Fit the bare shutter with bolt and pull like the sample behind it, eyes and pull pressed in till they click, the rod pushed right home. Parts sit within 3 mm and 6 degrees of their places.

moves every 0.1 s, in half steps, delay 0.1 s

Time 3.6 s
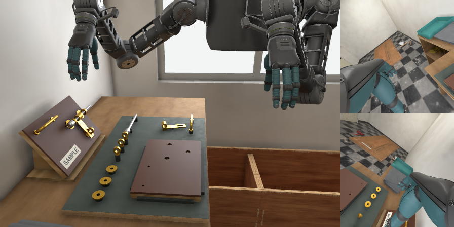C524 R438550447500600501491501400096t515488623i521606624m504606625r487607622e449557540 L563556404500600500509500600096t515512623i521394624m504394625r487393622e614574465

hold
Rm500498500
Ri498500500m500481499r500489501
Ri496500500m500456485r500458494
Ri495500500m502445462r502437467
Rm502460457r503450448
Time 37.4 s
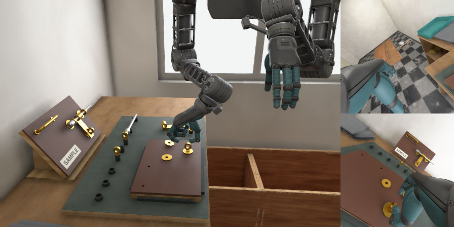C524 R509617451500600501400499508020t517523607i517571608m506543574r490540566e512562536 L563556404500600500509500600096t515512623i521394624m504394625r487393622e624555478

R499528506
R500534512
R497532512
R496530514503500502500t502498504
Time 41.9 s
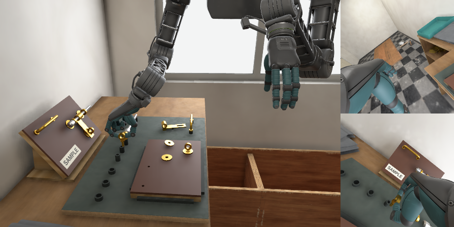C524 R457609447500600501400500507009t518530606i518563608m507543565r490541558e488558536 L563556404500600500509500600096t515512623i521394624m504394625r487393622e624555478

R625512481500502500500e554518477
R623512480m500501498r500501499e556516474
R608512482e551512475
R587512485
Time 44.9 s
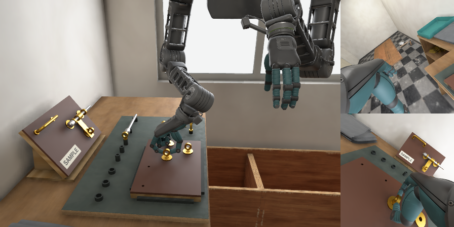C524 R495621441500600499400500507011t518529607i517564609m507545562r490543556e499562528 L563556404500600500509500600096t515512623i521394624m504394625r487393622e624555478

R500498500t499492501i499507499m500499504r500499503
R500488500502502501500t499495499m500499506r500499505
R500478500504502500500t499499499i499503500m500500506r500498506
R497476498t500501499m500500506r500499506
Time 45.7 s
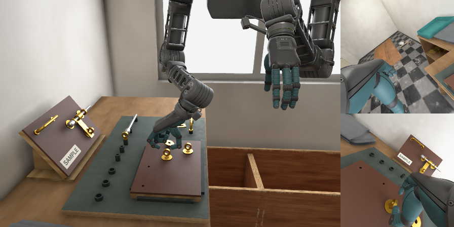C524 R494617441500600501400500508021t517522606i517571608m507544573r490540565e499562527 L563556404500600500509500600096t515512623i521394624m504394625r487393622e624555478

hold
R496500500
R481500500
R466502502
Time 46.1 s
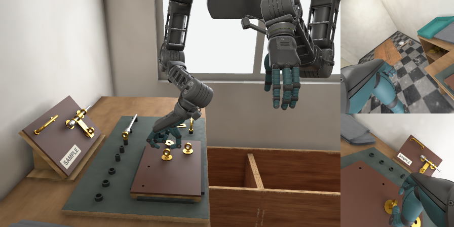C524 R493617441500600501400500508020t517522606i517571608m507543574r490540566e499562527 L563556404500600500509500600096t515512623i521394624m504394625r487393622e624555478

R469510504
R485520505
R499528506
R501534510
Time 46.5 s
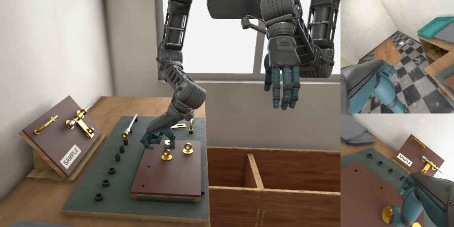C524 R489618441500600501400500508020t516523605i517571608m507543574r490540566e497561528 L563556404500600500509500600096t515512623i521394624m504394625r487393622e624555478

R497532512
Rt502498503
Rt503497504
hold
R494528513t503491506i500504500
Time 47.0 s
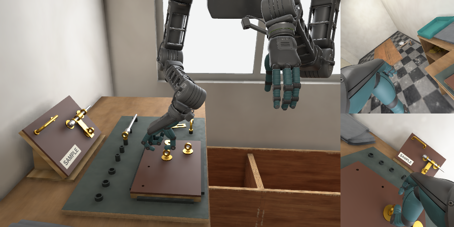C524 R489619441502600500400502508018t515525603i517571608m507543574r490540566e498561529 L563556403500600500509500600096t515512623i521394624m504394625r487393622e624555479

R493512507t503490506
R493494503t503489506e491500495
R499476502t503491505e490500494
R503458499t502493503e492498498
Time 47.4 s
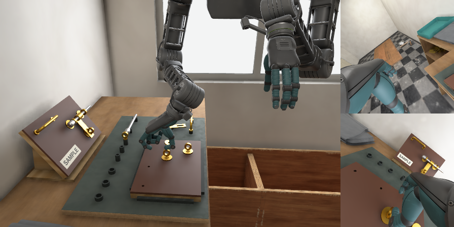C524 R488618442502600501400501508026t517519607i517575608m507543574r490540566e497561529 L563556404500600500509500600096t515512623i521394624m504394625r487393622e624555478

R501454498t499501499e495496497
R500464500t498505497
R500482500t498505497
R500494500
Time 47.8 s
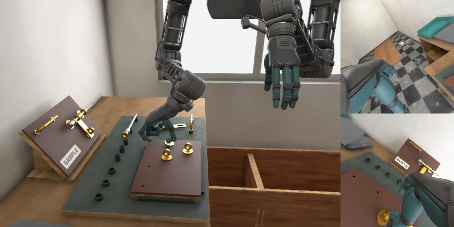C524 R488610441500600501400500508031t518514609i517575608m507543574r490540566e495561528 L563556404500600500509500600096t515512623i521394624m504394625r487393622e624555478

hold
hold
R510508522t499499500i499502500
R519518549
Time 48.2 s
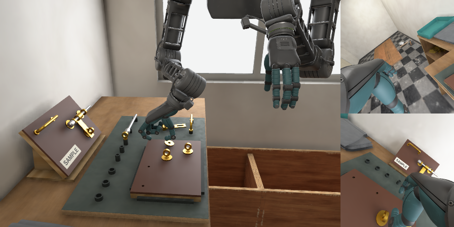C524 R488609441500600501400500508027t516518607i517575608m507543574r490540566e495561528 L563556404500600500509500600096t515512623i521394624m504394625r487393622e624555478

R529528574t500499500
R531532580497500501500
R528532573e501486567
R523534561e499486551
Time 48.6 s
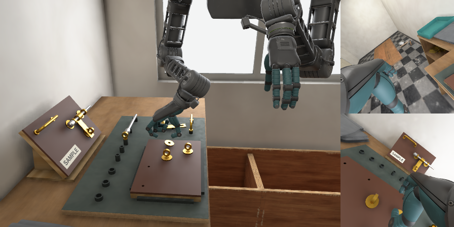C524 R494614456500600500400500508029t516517607i516577608m507543574r490540566e497559540 L563556404500600500509500600096t515512623i521394624m504394625r487393622e624555478

R514536539
R507540519
R504538505503500499500
R502532501
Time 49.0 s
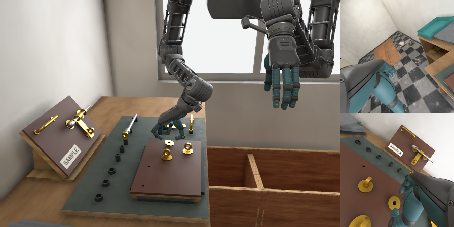C524 R496622463500600500400500508029t516517607i516577608m507543574r490540566e497557547 L563556404500600500509500600096t515512623i521394624m504394625r487393622e624555478

R506518499
R510508499
R513500498
R510498499
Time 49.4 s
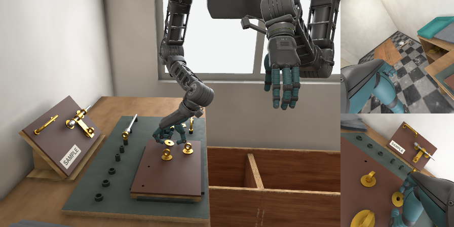C524 R498625463500600501400500508029t516517607i516577608m507543574r490540566e499558546 L563556404500600500509500600096t515512623i521394624m504394625r487393622e624555478

R504484500
R497472501
R494464501497500501500
R493466500
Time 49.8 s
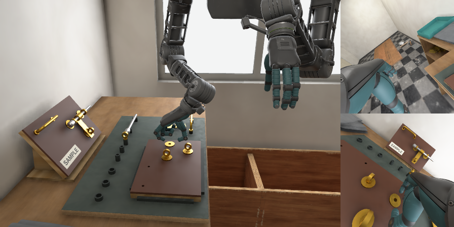C524 R499621463500600501400500508029t516517607i516577608m507543574r490540566e499558547 L563556404500600500509500600096t515512623i521394624m504394625r487393622e624555478

R494478501e489498503
hold
hold
hold
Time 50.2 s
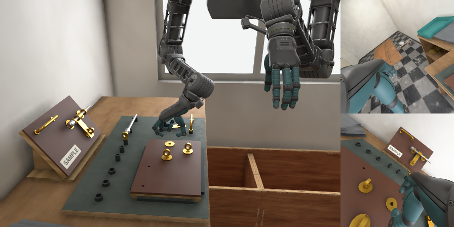C524 R498618463500600500400500508029t516517607i516577608m507543574r490540566e497558548 L563556404500600500509500600096t515512623i521394624m504394625r487393622e624555478

R494480501t501505500i501495500
R483462504
R459464513t500504500i500495500
R435482518t499499500i500499500
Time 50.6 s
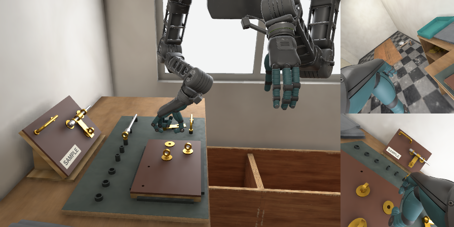C524 R496614463500600500400500508024t517520607i517573608m507543574r490540566e496557549 L563556404500600500509500600096t515512623i521394624m504394625r487393622e624555478

R407494525t500502499i501497499m500500499r500500499e452472532
R391500529t500502500i500499500m499500500r500499500e444466534
R384500532503500499500t500502499i500496499m500500499r500500499e446462535
R387500531t500501500i499501500m500500501r500500501e454464533
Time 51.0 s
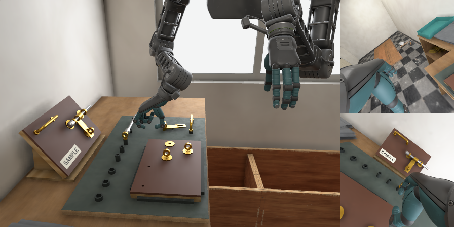C524 R479612468500600500400500508020t516522606i517570607m506543574r490540566e488552555 L563556404500600500509500600096t515512623i521394624m504394625r487393622e624555478

R399504527i500501500e463468526
R415514523e471476520
R441534515e484488507
R466552510t500499500e496500495
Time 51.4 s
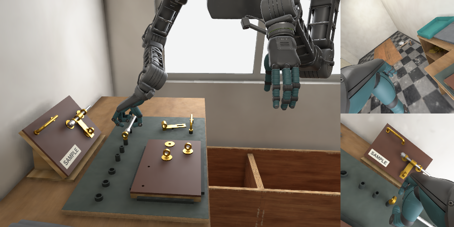C524 R458613474501600501400500508019t516523606i517571607m506543575r490540566e480545561 L563556404500600500509500600096t515512623i521394624m504394625r487393622e624555478

R486552503e504506490
R497540501
R501522498
hold
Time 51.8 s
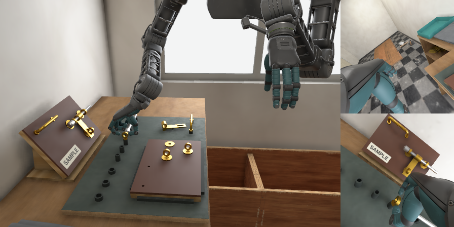C524 R454623475500600501400500508020t516523606i517571607m506543575r490540567e480546560 L563556404500600500509500600096t515512623i521394624m504394625r487393622e624555478

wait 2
R499498502t501505500i500495500
hold
Ri501495500
Ri500495500
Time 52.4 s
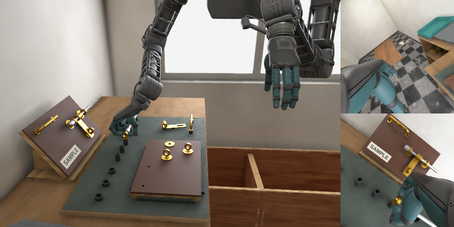C524 R454623475500600501400500508015t517526606i517567607m506543575r490540567e480546559 L563556404500600500509500600096t515512623i521394624m504394625r487393622e624555478

Rt500497500i501495500
Rt500499500i500499500m500500499r500500499
Rt500505498i501496498m500500497r500500497
Rt501511496i502492495
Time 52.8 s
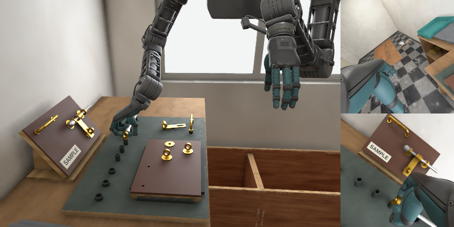C524 R454623475500600501400500508014t517525606i518563608m506543575r490540566e480546559 L563556404500600500509500600096t515512623i521394624m504394625r487393622e624555478

Rt501511496i502490495m500500497r500500497
R500498500t501510497i502488495m500500497r500500497
R500480500t501511496m500500497r500500497
R500460500t501512495i502487494m500500497r500500497
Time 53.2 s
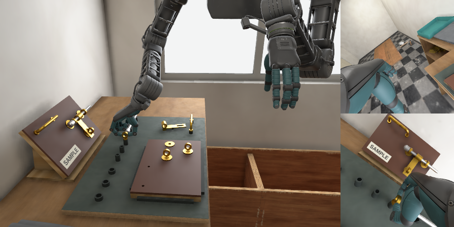C524 R454623475500600501400500508010t517529606i519563607m506543571r490540563e480546559 L563556404500600500509500600096t515512623i521394624m504394625r487393622e624555478

R501442498m500500497r500501497
R508438498e489488510
R531448491m500500497r500501497e496496502
R559464485e509512489
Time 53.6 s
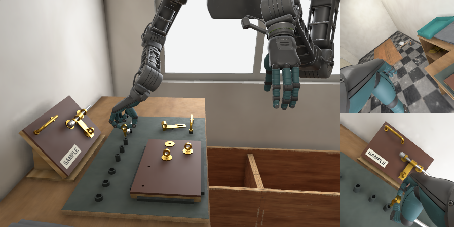C524 R454613475500600501400500508009t518529607i519563608m506543567r490541559e479544562 L563556404500600500509500600096t515512623i521394624m504394625r487393622e624555478

R591486474e527530475
R613502469m500501498r500501499e541540464
R625510464e551544456
R623512465e556542455
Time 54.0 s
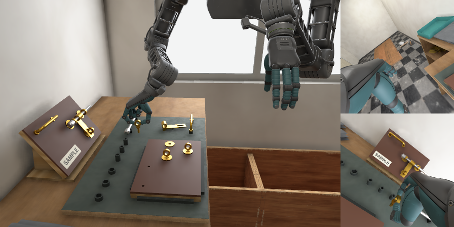C524 R468608471500600501400500508009t518529607i519563608m506544565r490542557e483549558 L563556404500600500509500600096t515512623i521394624m504394625r487393622e624555478

R605512471e551536459
R585512477e544526466
R554520484e531516477
R530526493e518508485
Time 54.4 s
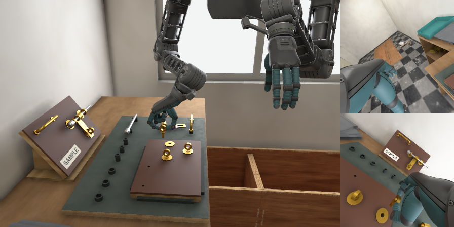C524 R491611465500600501400500508010t518529607i519563608m506544563r490542556e493556549 L563556404500600500509500600096t515512623i521394624m504394625r487393622e624555478

R511520497
hold
hold
hold
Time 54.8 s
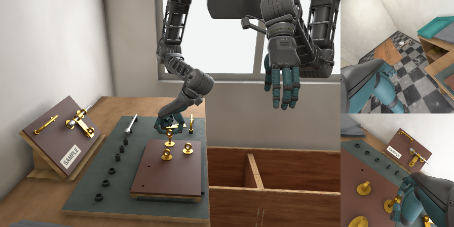C524 R497615463500600501400500508010t518529607i519563608m506544563r490542556e496557547 L563556404500600500509500600096t515512623i521394624m504394625r487393622e624555478

R499500502
R498502503497504501500
R498504503494506501500
R501508503
R501510503
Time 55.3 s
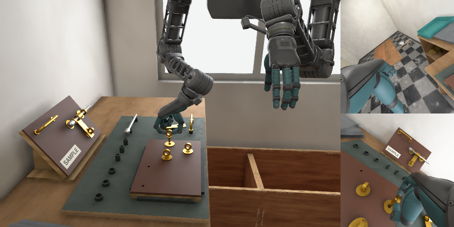C524 R497615464500600499401500510010t518529607i519563608m506544563r490542556e496557548 L563556404500600500509500600096t515512623i521394624m504394625r487393622e624555478

R500512500
R500512500
R500512500
R500512500
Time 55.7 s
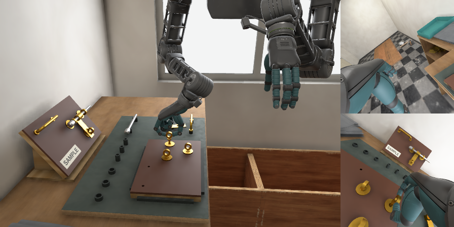C524 R497617464499600499401500511010t518529607i519563608m506544563r490542556e497557548 L563556404500600500509500600096t515512623i521394624m504394625r487393622e624555478

R500512500
R500512500
R500512500
R500510500
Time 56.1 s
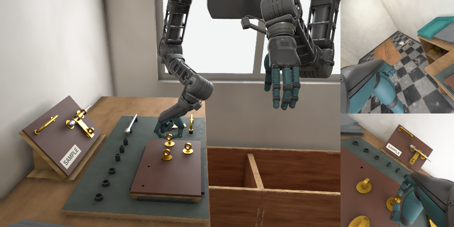C524 R497620464500600499401500510010t518529607i519563608m506544563r490542556e497557548 L563556404500600500509500600096t515512623i521394624m504394625r487393622e624555478

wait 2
R500500500
hold
Rt501507497i501491496
Rt500502499i500498499
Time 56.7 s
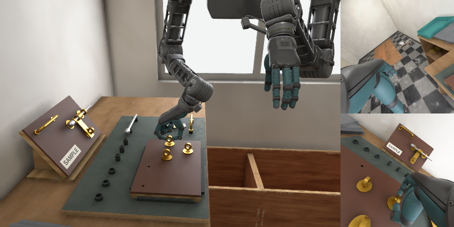C524 R497621464500600499401500511010t518529607i519563608m506544563r490542556e497557548 L563556404500600500509500600096t515512623i521394624m504394625r487393622e624555478

Rt500498500i500501500
Rt499496500i500504500
Rt499493500i500507500m500500501r500500501
Rt499493500i499507499m500499505r500499505
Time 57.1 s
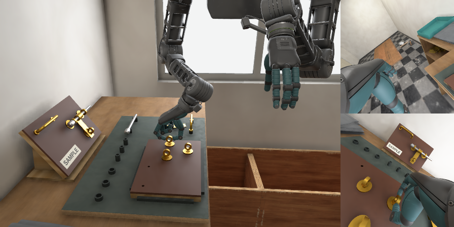C524 R497621464500600499401500511013t518527607i519565609m506544563r490542556e497557548 L563556404500600500509500600096t515512623i521394624m504394625r487393622e624555478

R500496500500498500500t499497499i498504499m500500506r500498506
R500486500503496499500m500500506r500498506
R498478499t500501500m500500506r500499505
R495478497504498500500
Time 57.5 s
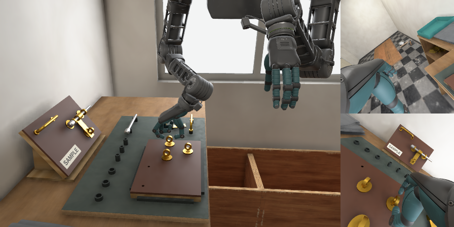C524 R497619464500600500400500509021t516522606i517571608m506544570r490540563e497557548 L563556404500600500509500600096t515512623i521394624m504394625r487393622e624555478

R494484499m500500503r500500502
Rr500500501
hold
R500500500
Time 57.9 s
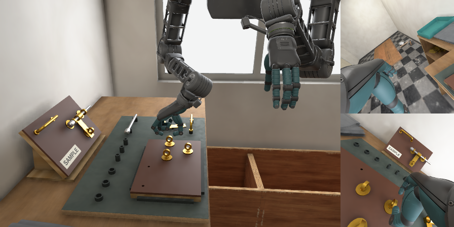C524 R496617464500600501400499508021t517522607i517571608m506544574r490540565e496557548 L563556404500600500509500600096t515512623i521394624m504394625r487393622e624555478

hold
R494500499
R477500500
R466502502
R471512505e481494505
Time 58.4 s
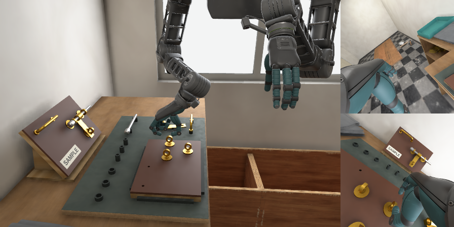C524 R493617463500600501400499508021t517522607i517571608m506544574r490540566e496557548 L563556404500600500509500600096t515512623i521394624m504394625r487393622e624555478

R489522507
R499528506
R500534512t501500502
R497532512502500501500
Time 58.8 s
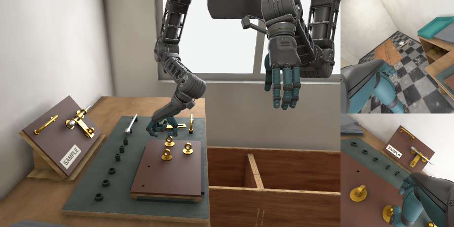C524 R491618463501600500400501508019t515524604i517571608m506544574r490540566e493556549 L563556404500600500509500600096t515512623i521394624m504394625r487393622e624555478

hold
hold
Rt502497504
R491522511t502496505
R490504505
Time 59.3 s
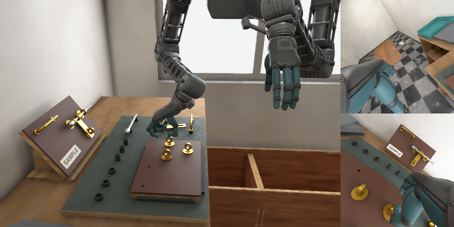C524 R492619464502600500400502508018t516525603i517571608m506544574r490540566e494556549 L563556403500600500509500600096t515512623i521394624m504394625r487393622e624555478

R490480501t502496506
R494456501t501497506
R498442511501496503500t500500501
R500460535499490502500t499502498e474474538
